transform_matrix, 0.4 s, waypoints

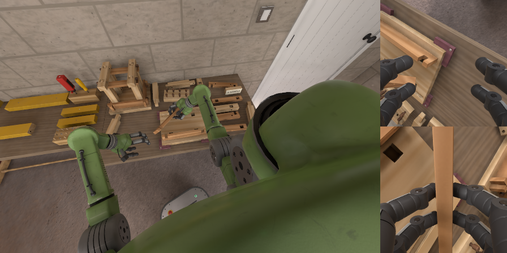R 566 -206 149, 40 47 -79, 76 30 57, 9, tips 19 -11 146, 18 14 145, -18 14 145, -18 -12 144. L 443 39 199, 0 -50 -87, -1 87 -50, 69, tips 18 43 146, 18 -42 146, -18 -42 146, -18 43 146. Base. Head -31 59. Camera 90 -36 837, 44 -26 -86, -51 -86 0
right matrix: -0.507 0.764 0.399 0.566 0.828 0.304 0.471 -0.206 0.238 0.570 -0.787 0.149; gripper: 0.009; thumb: 0.019 -0.011 0.146; index: 0.018 0.014 0.145; middle: -0.018 0.014 0.145; ring: -0.018 -0.012 0.144
left matrix: -1.000 -0.009 0.000 0.443 -0.008 0.865 -0.501 0.039 0.005 -0.501 -0.865 0.199; gripper: 0.069; thumb: 0.018 0.043 0.146; index: 0.018 -0.042 0.146; middle: -0.018 -0.042 0.146; ring: -0.018 0.043 0.146
base: 0.000 0.000 0.000
head: -0.537 1.037

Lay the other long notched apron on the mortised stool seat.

right matrix: -0.054 0.922 0.383 0.595 0.983 -0.019 0.184 -0.258 0.177 0.386 -0.905 0.138; gripper: 0.000; thumb: 0.019 0.015 0.130; index: 0.018 -0.022 0.124; middle: -0.018 -0.020 0.124; ring: -0.018 0.020 0.124
left matrix: -1.000 -0.009 0.000 0.443 -0.008 0.866 -0.501 0.039 0.005 -0.501 -0.866 0.199; gripper: 0.070; index: 0.018 -0.043 0.146; middle: -0.018 -0.043 0.146
